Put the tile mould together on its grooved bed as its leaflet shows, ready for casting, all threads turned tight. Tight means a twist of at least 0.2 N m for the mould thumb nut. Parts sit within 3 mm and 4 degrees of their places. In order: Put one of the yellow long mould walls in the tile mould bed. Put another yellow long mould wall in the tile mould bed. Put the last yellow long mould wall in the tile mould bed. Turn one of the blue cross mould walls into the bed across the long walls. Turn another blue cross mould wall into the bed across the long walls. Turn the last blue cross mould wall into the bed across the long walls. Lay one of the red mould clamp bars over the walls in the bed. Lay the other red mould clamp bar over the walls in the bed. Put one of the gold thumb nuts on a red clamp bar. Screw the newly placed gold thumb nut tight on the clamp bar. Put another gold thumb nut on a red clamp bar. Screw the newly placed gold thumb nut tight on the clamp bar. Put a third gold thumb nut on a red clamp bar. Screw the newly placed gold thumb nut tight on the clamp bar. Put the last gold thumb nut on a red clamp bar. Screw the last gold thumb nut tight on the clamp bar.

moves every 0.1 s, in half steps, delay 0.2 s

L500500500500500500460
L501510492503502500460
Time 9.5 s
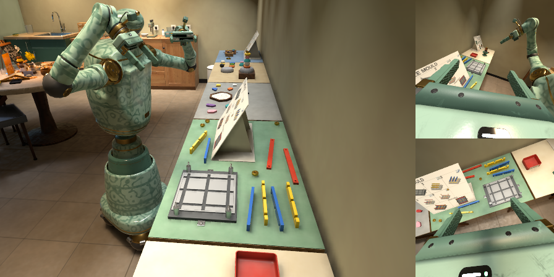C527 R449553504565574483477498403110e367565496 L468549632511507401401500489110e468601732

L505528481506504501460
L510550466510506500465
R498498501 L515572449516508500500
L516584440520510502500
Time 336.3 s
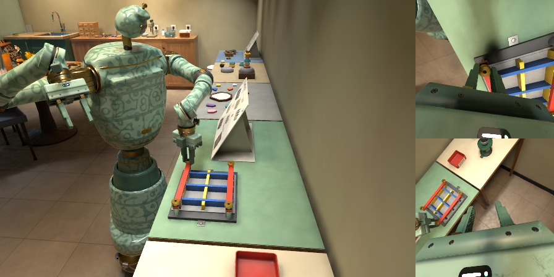C527 R408580438542576451424500434046e321571476 L478646495500600500575500434025e494581565

L496498503500602500500
L496498503500604500500
L496498503500604500500
L496498503500604500500
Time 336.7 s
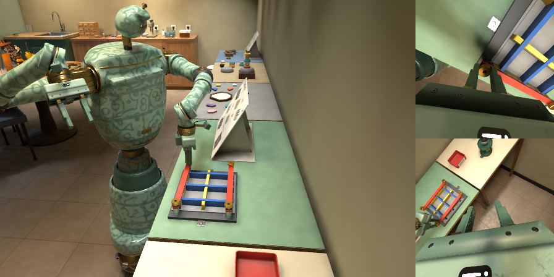C527 R408580438542576451424500434046e321571476 L478646495500600500511500401025e493579565

L496498503500602500500
L496498503500602500500
L498498502500602500500
L498498502500602500500
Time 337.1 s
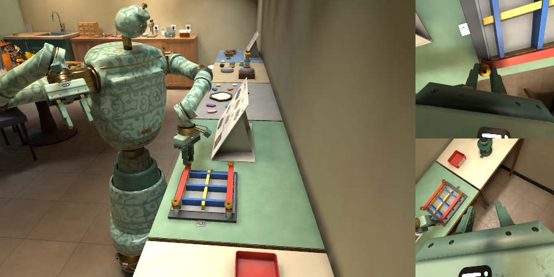C527 R408580438542576451424500434046e321571476 L478646495499600500437499422025e493577564

L498498502500604500500
L498498502500604500500
L498498502500602500500
L498498502500602500500
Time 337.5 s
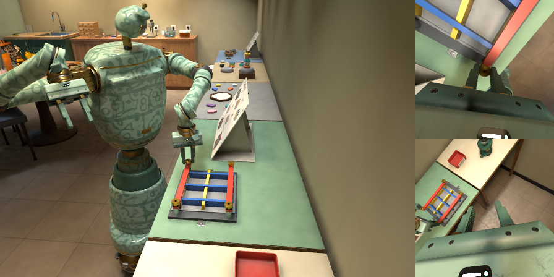C527 R408580438542576451424500434046e321571476 L478646495499600500401499490025e493575564

L498498502500602500500
L498498502500602500500
L498498502500604500500
L498498502500602500500
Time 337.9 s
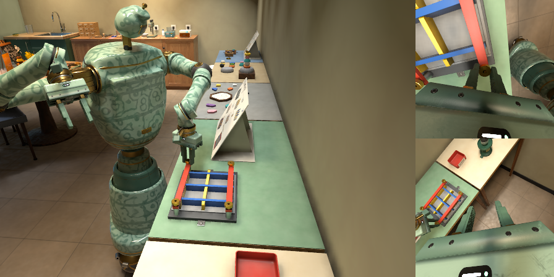C527 R408580438542576451424500434046e321571476 L478646495499600500422499563025e492574564

L498496502500602500500
L498496502500604500500
L498496502500602500500
L498496502500602500500
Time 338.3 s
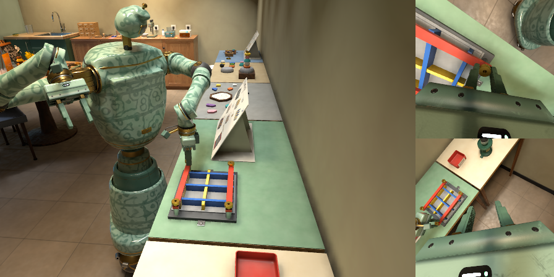C527 R408580438542576451424500434046e321571476 L478647495499600500490500599025e492572563

L498496502500600500500
L498496502500584500500
L498496502500562500500
L498496502500534500500
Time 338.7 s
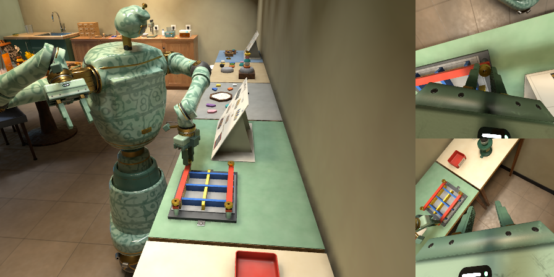C527 R408580438542576451424500434046e321571476 L478647495499600500562500578025e491572563

hold
hold
L498498502500484500510
L498498502500462500500
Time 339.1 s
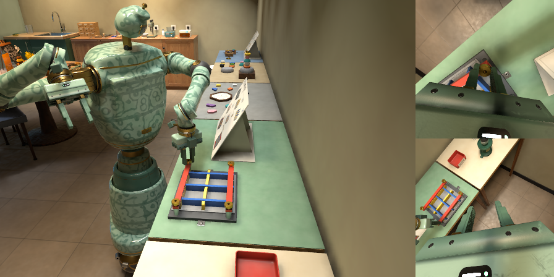C527 R408580438542576451424500434046e321571476 L478647495500600500582500557025e491571563

L500498500500432500500e505510503
L500500500500408500500
L500500500498398500500
L500498502500396500500
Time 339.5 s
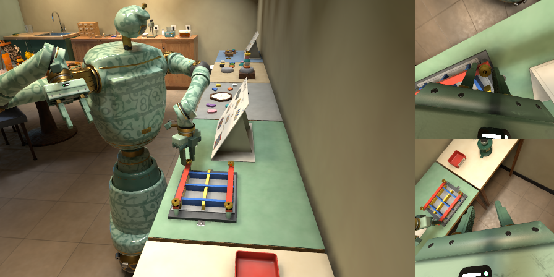C527 R408580438542576451424500434046e321571476 L478646495499600501563500578035e491572563

L500498502500396500500
L500500500500396500500
L500500500500396500500
L498498502500394500500
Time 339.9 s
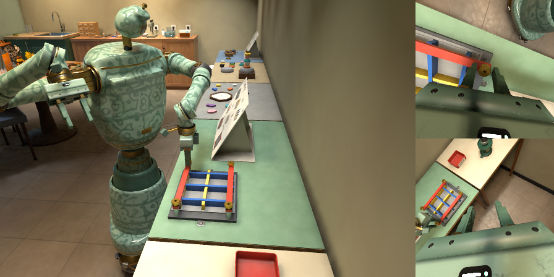C527 R408580438542576451424500434046e321571476 L478646495499600500489500599035e492573563

L500498502500394500500
L500500500500398500500
L500500500500398498500
L498498502500396498500
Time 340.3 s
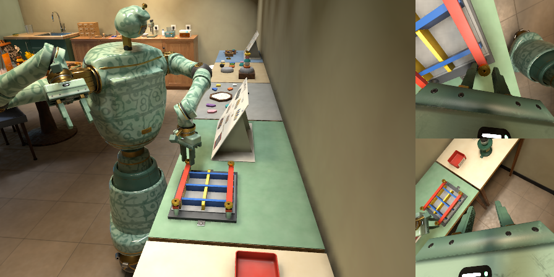C527 R408580438542576451424500434046e321571476 L478646495499600500421499561035e492574564

L498498502500396500500
L500500500500396500500
L500500500500396500500
L498498500500394500500
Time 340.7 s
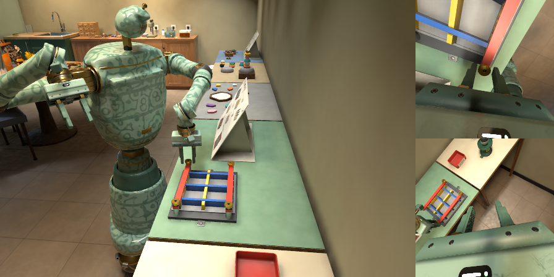C527 R408580438542576451424500434046e321571476 L478646495499600500401499487035e493575564

L500498502500396500500
L500500502500396500500
L500500502500396500500
L500500500500396500500e500516502
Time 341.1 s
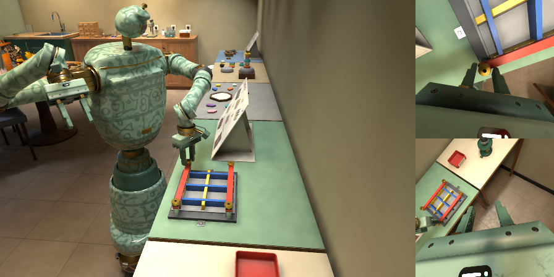C527 R408580438542576451424500434046e321571476 L478646495499600500440500420035e493577564

L500498500500396500500
L500498502500396500500
L500500502500394500500
L498500500500400500500
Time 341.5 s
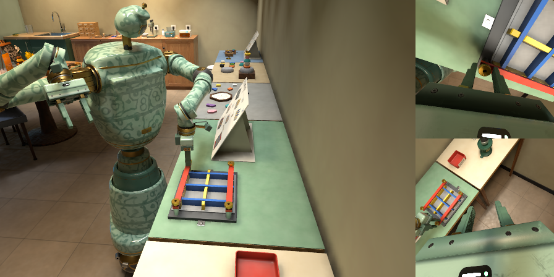C527 R408580438542576451424500434046e321571476 L478646495499600500515500401035e493579565

L498500500502416500500
L500498500500442500484
L500498502500490500500
L500498502500538500500
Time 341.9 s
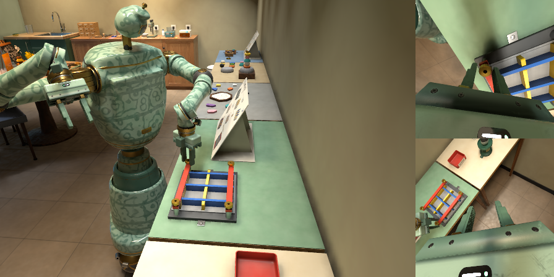C527 R408580438542576451424500434046e321571476 L478647495499600500578501437035e493581565

L498500502500574500500
L498498502500596500500
L498498502500604500493
L498498502500604500504
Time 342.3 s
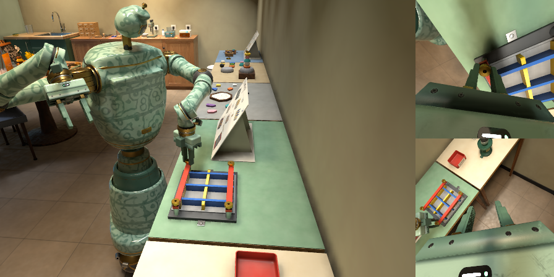C527 R408580438542576451424500434046e321571476 L478646495499600500564500423025e493581565

L498498502500604500500
L498498502500604500500
L498498502500604500500
L498498502500604500500
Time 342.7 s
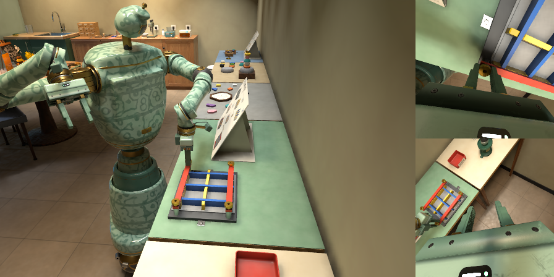C527 R408580438542576451424500434046e321571476 L478647495499600500492500400025e493578564

L498498502500604500500
L498498502500604500500
L498498502500602500500
L498498502500602500500
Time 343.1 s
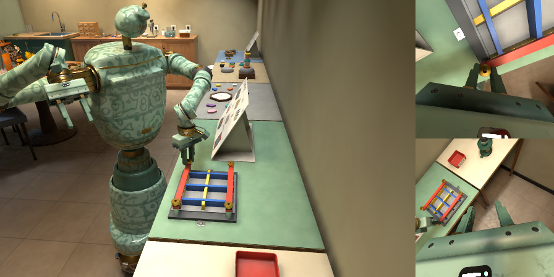C527 R408580438542576451424500434046e321571476 L478647495499600500423500436025e492576564

L498498502498604500500
L498498500500604500500
L498498502500602500500
L498498502500602500500
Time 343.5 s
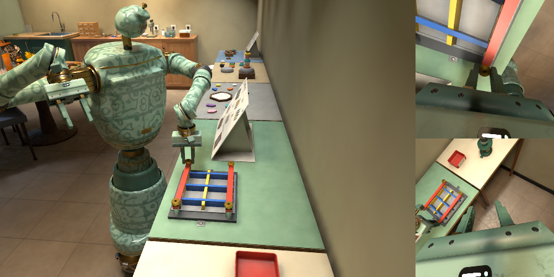C527 R408580438542576451424500434046e321571476 L478647495500600500400500509025e492575564

L498498502500602500500
L498498502500604500500
L498498502500604500500
L498498502500604500500
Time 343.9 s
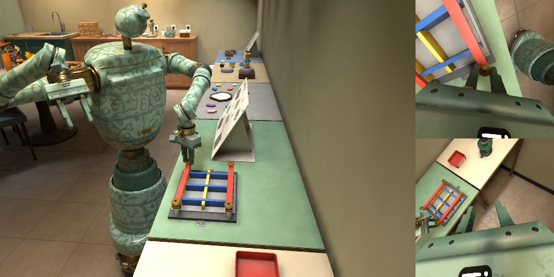C527 R408580438542576451424500434046e321571476 L478647495500600500436500577025e492573564

L498498502500602500500
L498498502500602500500
L498498502500604500500
L498498502500600500500
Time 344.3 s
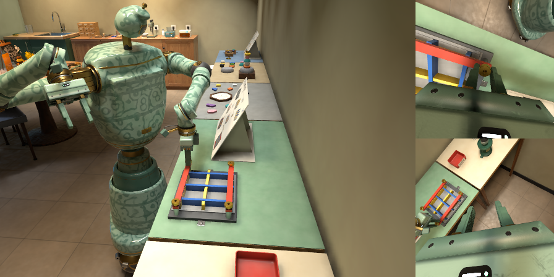C527 R408580438542576451424500434046e321571476 L478647495500600500509500600025e491572563

L498498502500584500500
L498498502500562500500
L498496502500534500500
hold
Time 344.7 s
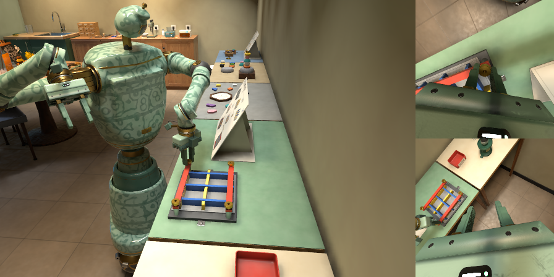C527 R408580438542576451424500434046e321571476 L478647495500600500573500568025e491571563

hold
L498498502500482500510
L498498502500462500500
L498498502500434500500e504510501
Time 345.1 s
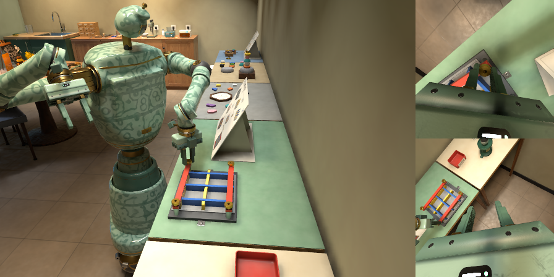C527 R408580438542577451424500434046e321571476 L478647495500600500583500556025e491571563

L500500500500408500500
L500500500500396500500
L500498500500396500500
L500498502500396500500
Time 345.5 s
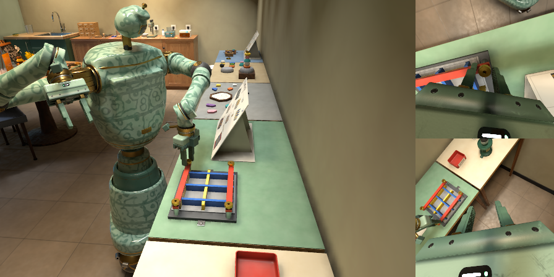C527 R408580438542576451424500434046e321571476 L478647495500600500547500588035e492573563

L500500502500396500500
L500500502500396500500
L500498500500396500500
L500498500498398500500
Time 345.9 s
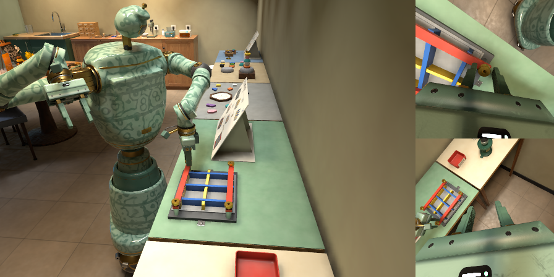C527 R408580438542576451424500434046e321571476 L478647495500600500470499595035e492574563

L498500500498396500500
L498500502500396500500
L500500502500396500500
L500498500500396500500
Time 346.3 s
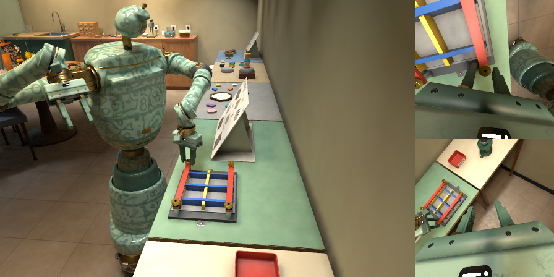C527 R408580438542576451424500434046e321571476 L478647495499600500411499545035e492575564

L498498500500396500500
L498500500500396500500
L500500502500396500500
L500498502500396500500
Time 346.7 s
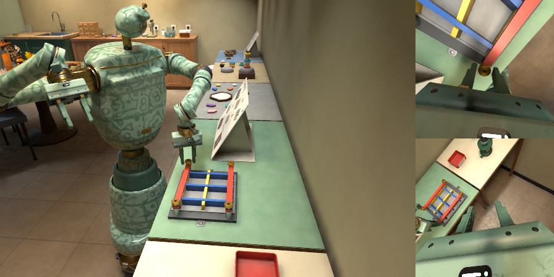C527 R408580438542576451424500434046e321571476 L478647495499600500405499468035e493576564

L500498502500396500500
L500500500502396500500
L500500500500396500500
L498498502500396500500
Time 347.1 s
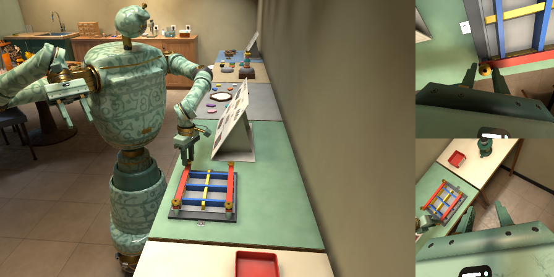C527 R408580438542576451424500434046e321571476 L478647495499600500457499410035e493577564

L500498502500396500500
L500500500500396500500
L500500502500400500500
L500500502500416500500e503516504
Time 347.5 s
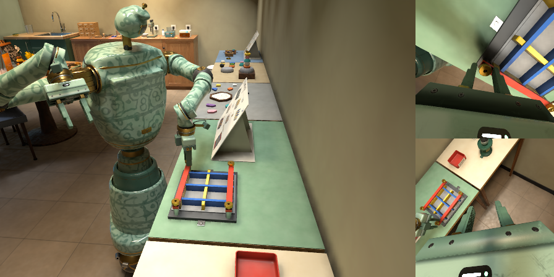C527 R408580438542576451424500434046e321571476 L478646495500600500535500406035e493579565

L500500500500442500484
L498500500500490500500
L496498501500538500500
L498498500500574500500
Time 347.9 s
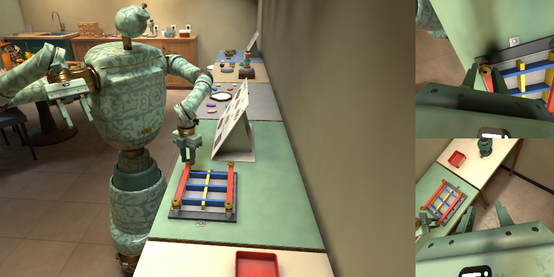C527 R408580438542576451424500434046e321571476 L478647495500600500583500444026e493582565

L498498500500594500493
L498498500500604500500
L496498503500604500500
L496498503500602500500
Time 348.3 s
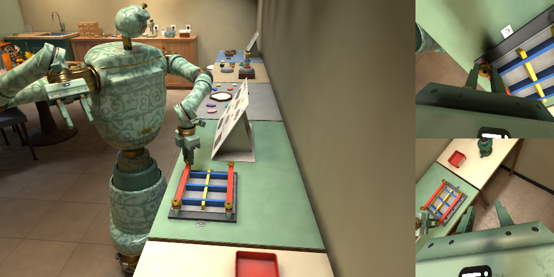C527 R408580438542576451424500434046e321571476 L478647495500600500548500412025e493580565

L496498503500602500500
L496498503500604500500
L496498503500604500500
L496496503500602500500
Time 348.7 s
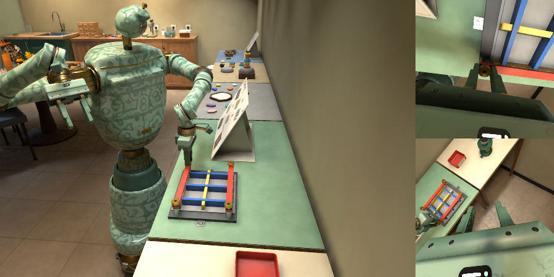C527 R408580438542576451424500434046e321571476 L478647495499600500472500404025e493578564

L496496503500602500500
L496496503500604500500
L496496503500604500500
L498496502500602500500
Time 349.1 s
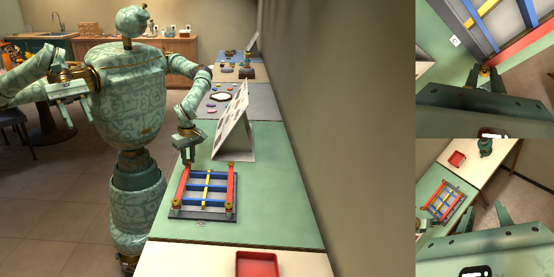C527 R408580438542577451424500434046e321571476 L478647495500600500412500452025e493576564

L498496502500602500500
L499496504500602500500
L499496504500602500500
L498496502500604500500
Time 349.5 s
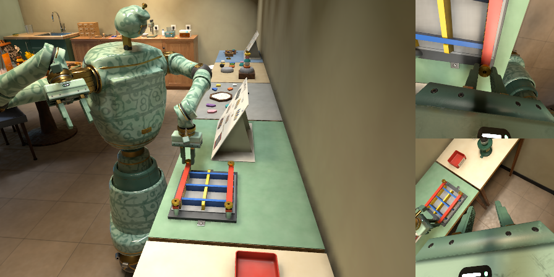C527 R408580438542576451424500434046e321571476 L478647495499600500404499529025e492575564

L498496502500602500500
L498496502500602500500
L498496502500604500500
L500496502500604500500
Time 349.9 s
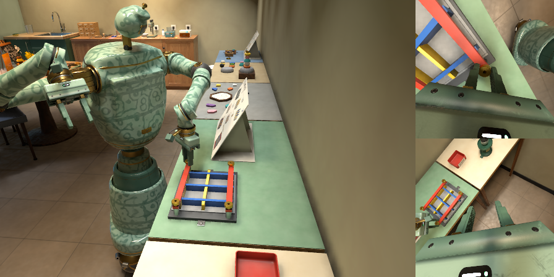C527 R408580438542576451424500434046e321571476 L478647495499600500452500588025e492573563

L500496502500602500500
L500496502500602500500
L500496502500600500500
L500496500500584500500
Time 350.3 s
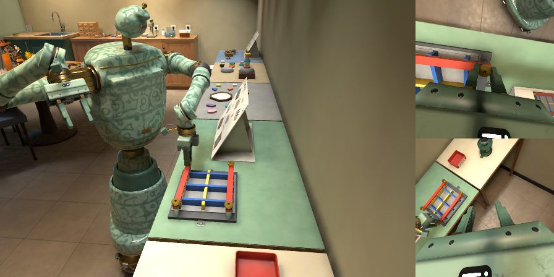C527 R408580438542576451424500434046e321571476 L478647495499600500528500596025e491572563

L498496500498562500500
L498496500498534500500
hold
hold
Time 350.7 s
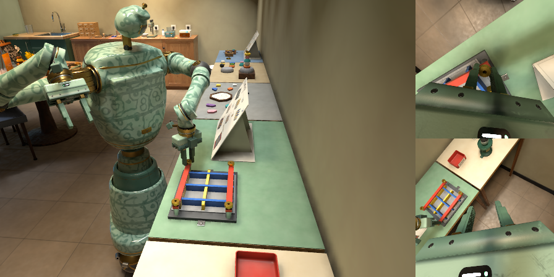C527 R408580438542576451424500434046e321571476 L478647495499600500580500561025e491572563

L498496500500484500510
L498498500500462500500
L500498502500432500500
L500500502500408500500
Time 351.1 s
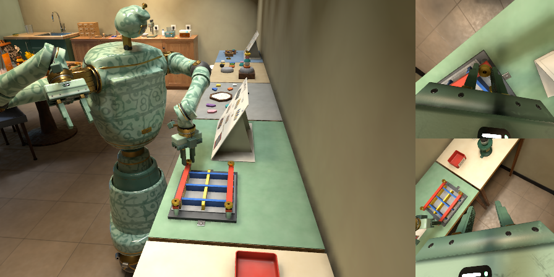C527 R408580438542576451424500434046e321571476 L478647495499600500580500560036e491572563

L500500502500398500500e504510501
L500500500500396500500
L500500500500396500500
L500500502500396500500
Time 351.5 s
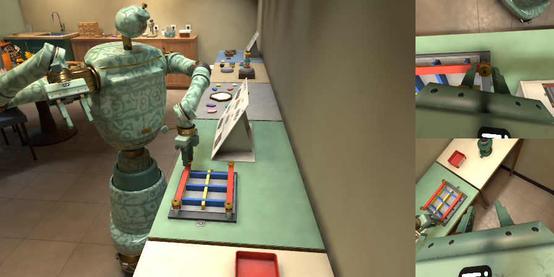C527 R408580438542576451424500434046e321571476 L478647495499600500528500596035e491573563

L500498502500396500500
L500498502500396500500
L500498500500396500500
L500500500500396500500
